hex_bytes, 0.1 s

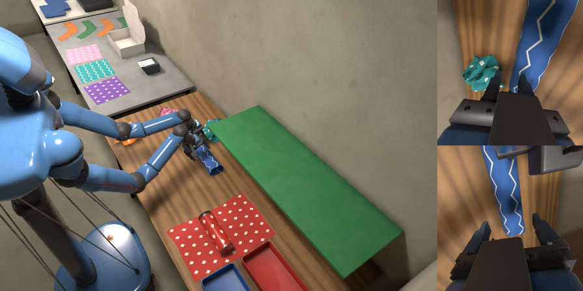R -74 1219 1134, 40 88 24, 76 -47 46, 93. L -80 1248 1281, 35 91 22, -77 42 -48, 39. Base. Camera 1348, 1 72 70, 100 -2 0

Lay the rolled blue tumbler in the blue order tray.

80080080080080080004080080080080080080095D800800800
